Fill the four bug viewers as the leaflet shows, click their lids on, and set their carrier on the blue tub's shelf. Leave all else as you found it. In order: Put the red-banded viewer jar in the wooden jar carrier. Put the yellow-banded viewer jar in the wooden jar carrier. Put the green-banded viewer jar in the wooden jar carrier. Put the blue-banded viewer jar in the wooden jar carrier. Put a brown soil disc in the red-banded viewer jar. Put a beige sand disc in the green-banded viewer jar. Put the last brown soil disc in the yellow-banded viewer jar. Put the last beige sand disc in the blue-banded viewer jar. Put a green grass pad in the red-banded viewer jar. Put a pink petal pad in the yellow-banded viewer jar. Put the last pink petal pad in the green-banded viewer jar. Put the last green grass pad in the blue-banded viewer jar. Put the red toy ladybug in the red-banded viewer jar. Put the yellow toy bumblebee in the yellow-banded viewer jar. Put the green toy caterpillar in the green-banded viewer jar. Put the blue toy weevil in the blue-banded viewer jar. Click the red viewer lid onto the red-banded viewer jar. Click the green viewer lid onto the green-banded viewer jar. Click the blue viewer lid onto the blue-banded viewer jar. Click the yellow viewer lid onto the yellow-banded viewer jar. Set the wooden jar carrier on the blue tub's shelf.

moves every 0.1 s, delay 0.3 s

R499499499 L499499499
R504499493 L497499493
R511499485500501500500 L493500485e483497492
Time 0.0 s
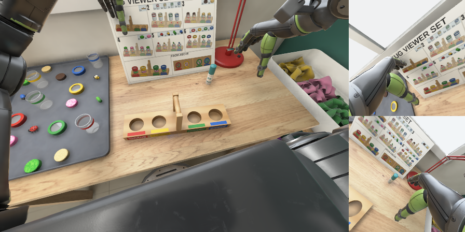C559 R556563338500600500470500595096t515488623i521606624m504606625r487607622l472604602e623550282 L456550368500600499530499405096t515512623i521394624m504394625r487393622l472396602e416535294 E482560

R521498475500502500500 L487505472e471500487
R532498466500504500500e493551492 L481511460e462509482
R538499464500505499500e495544484 L479515455
R539499468500505499500e499529476 L479514456e462509477
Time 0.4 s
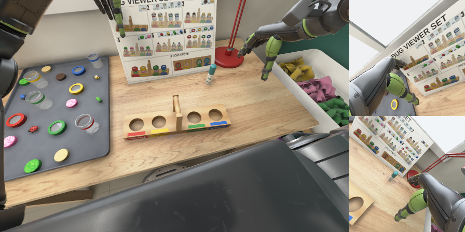C559 R560563334500600500471500596096t515488623i521606624m504606625r487607622l472604602e623556282 L454551364500600499530500405096t515512623i521394624m504394625r487393622l472396602e413535292 E482560

R539499473499504499500e504516465 L480513457500501499500e464503472
R543499474499504499500e506509455 L478516452e463507468
R546498475499505499500e504506452 L475518447e463507462
R539498481e501504463 L473519444e463503455
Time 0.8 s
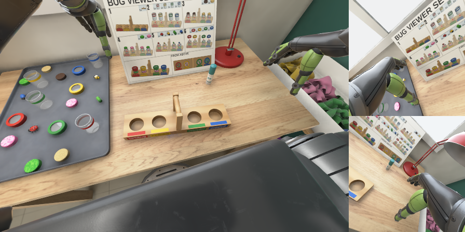C559 R574563322499600501477498597096t515488623i521606624m504606625r487607622l472604602e621574276 L447556348500600500530500405096t515512623i521394624m504394625r487393622l472396602e397539284 E482560

R528498488499502499500e500502476 L473519444e466505451
R515499495e500501488 L476518450e473509452
R505499499 L479516458
L485511470
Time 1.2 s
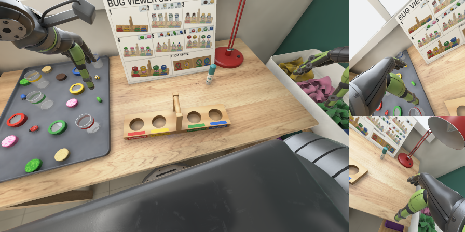C559 R594563311499600501483499599096t515488623i521606624m504606625r487607622l472604602e622578258 L435565323500600501530501404096t515512623i521394624m504394625r487393622l472396602e380541267 E482560

L490507481
L495503491
hold
L499500501
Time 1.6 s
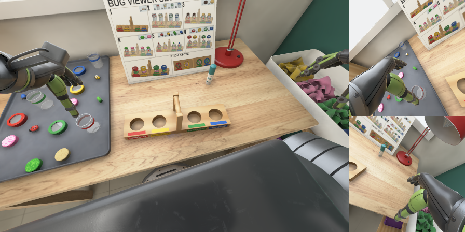C559 R597563310500600500484500599096t515488623i521606624m504606625r487607622l472604602e623579255 L428571307500600501530501404096t515512623i521394624m504394625r487393622l472396602e370545249 E482560

hold
hold
hold
R499499501
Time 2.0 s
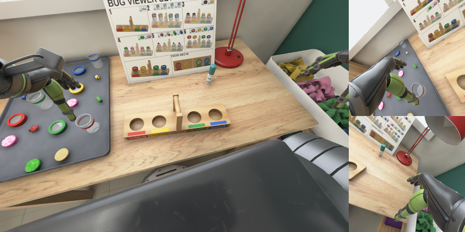C559 R597563310500600500484500599096t515488623i521606624m504606625r487607622l472604602e623579255 L427572305500600500529500404096t515512623i521394624m504394625r487393622l472396602e369545246 E482560

R498499501 L498499501
R498499501
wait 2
B499502497
B496507487
B492515473
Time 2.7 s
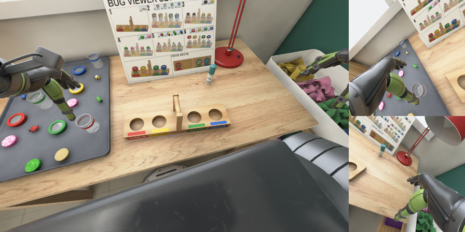C559 R597563311500600500484500599096t515488623i521606624m504606625r487607622l472604602e623578255 L427572305500600500529500404096t515512623i521394624m504394625r487393622l472396602e369545246 E482560

B489524459
B486532447
B483537438
B481541431
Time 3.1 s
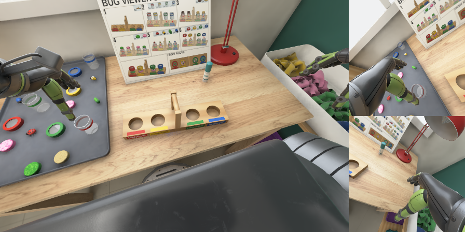C559 R596563310500600499484501599096t515488623i521606624m504606625r487607622l472604602e622578257 L426572305500600500529500404096t515512623i521394624m504394625r487393622l472396602e369545243 E482560

B481542429
B482541429
B483538435
R500500503500500500500 B485535441
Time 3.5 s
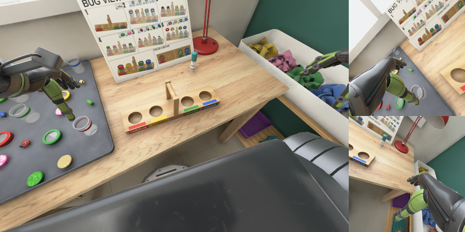C559 R596563311500600500484500599096t515488623i521606624m504606625r487607622l472604602e623578255 L426572305500600500529500404096t515512623i521394624m504394625r487393622l472396602e369545245 E482560

B488528452
B491520465
B494511480
R501501502
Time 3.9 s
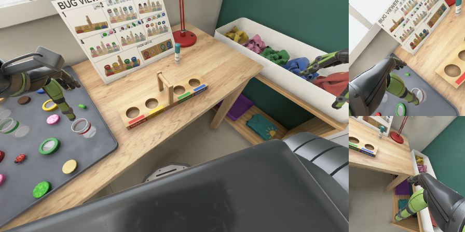C559 R597563311500600500484500599096t515488623i521606624m504606625r487607622l472604602e624578259 L427572305500600500529500404096t515512623i521394624m504394625r487393622l472396602e370545245 E482560

hold
hold
hold
hold
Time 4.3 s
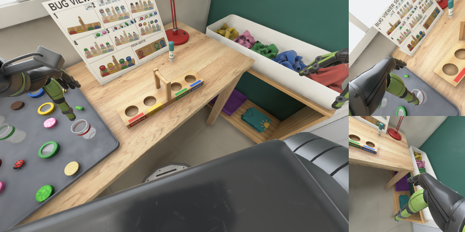C559 R597563311500600500484500599096t515488623i521606624m504606625r487607622l472604602e623578255 L427572305500600500529500404096t515512623i521394624m504394625r487393622l472396602e369545246 E483560

hold
hold
hold
E505498
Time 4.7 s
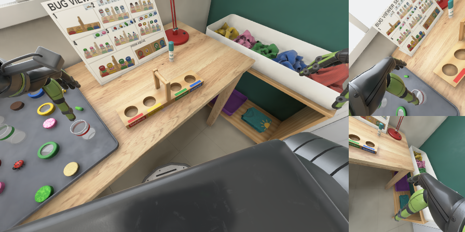C559 R597563311500600500484500599096t515488623i521606624m504606625r487607622l472604602e623578255 L427572305500600500529500404096t515512623i521394624m504394625r487393622l472396602e369545246 E482560

E526490
E558478
E589465
E608457
E610457
E592464
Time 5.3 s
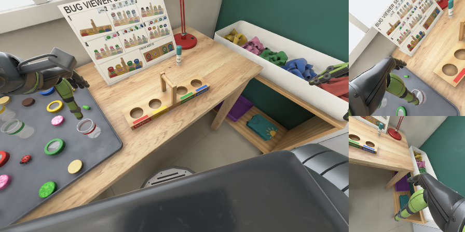C557 R604564300500600500494500600096t515488623i521606624m504606625r487607622l472604602e624579242 L434572311500600500520500402096t515512623i521394624m504394625r487393622l472396602e371546257 E488557

E559477
hold
hold
hold
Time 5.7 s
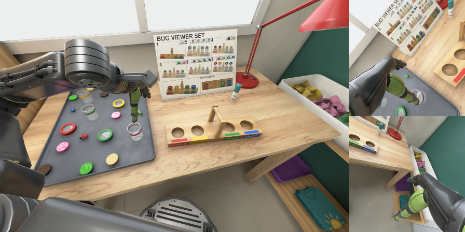C547 R623567245500600500538500592096t515488623i521606624m504606625r487607622l472604602e616582184 L475576329500600500475500403096t515512623i521394624m504394625r487393622l472396602e395549308 E514547

hold
hold
hold
hold
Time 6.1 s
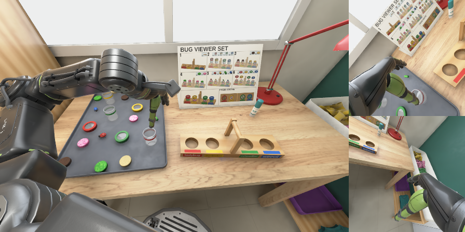C545 R624568232500600500547500588096t515488623i521606624m504606625r487607622l472604602e610583172 L485576331500600500465500406096t515512623i521394624m504394625r487393622l472396602e403550318 E520545

Lr500501500
Li501500500m501500500r500518501l500505503
Li502500500r501548490l503533506
Li502500500m502500500r502562461l507560489
Lr502542450l507556460
Lr501516459l502528455
Ll500503472
hold
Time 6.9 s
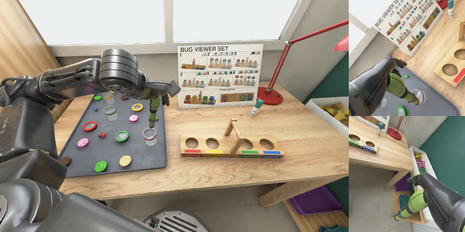C545 R624568232500600500547500588096t515488623i521606624m504606625r487607622l472604602e610583171 L485576331500600500465500406096t515512623i523395624m505394625r488444608l476433607e403550318 E520545

L500499501t500496501i500506501m500505500r501500497l501500496
L499492500500501500500t500488501i500515501m500512500
L498485500500503500500t500488501i501514501m500512500r500500499
L497487500500506500500t500487500i501511500m500512500
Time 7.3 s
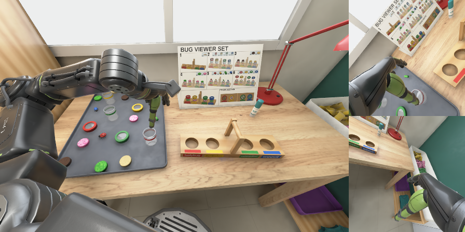C545 R624568232500600500547500588096t515488623i521606624m504606625r487607622l472604602e610583172 L485576331500600500465500406096t515512623i523394624m506394625r489460568l478461563e403550318 E520545

L496495500500509500500t500490500i500504500m500510500
L493503499500512500500t500494500i500504500m500505500
L492510498500516500500t500497500i500501500m500501500
L490516498500520500500t500490500i500505500m500504500r500499499l500500498
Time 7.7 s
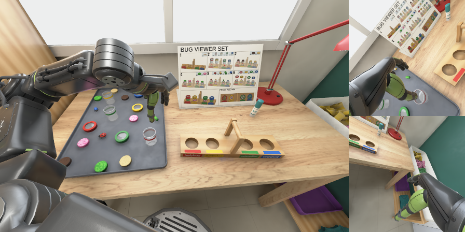C545 R624568232500600500547500588096t515488623i521606624m504606625r487607622l472604602e610583171 L485572330500600500462500407078t515500624i524409626m506406625r490460566l479461560e402549318 E520545

L489520497500523499500t500496500i500501500m500502500r500499500l500500499
L488522496500524499500t500501500
L488523497500524500500r500500501l500500501
L490521498500522500500
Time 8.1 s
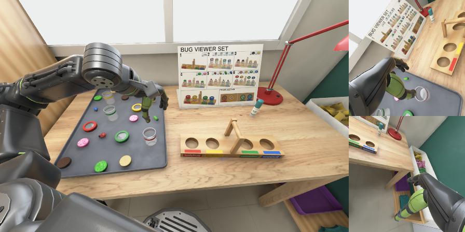C545 R624568232500600500547500588096t515488623i521606624m504606625r487607622l472604602e610583172 L481576329499600500440500420062t515490624i524414626m506413625r490460566l479461560e394552311 E520545

L492517499500519500500
L494512499500513500500
L496508500500508500500
L498504500l501500500
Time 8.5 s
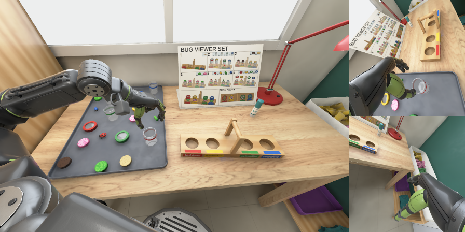C545 R624568232500600500547500588096t515488623i521606624m504606625r487607622l472604602e610583172 L477586327500600500416500446061t515491624i524415626m506415625r490459566l478461560e384555299 E520545

hold
hold
L499505497
L498511494
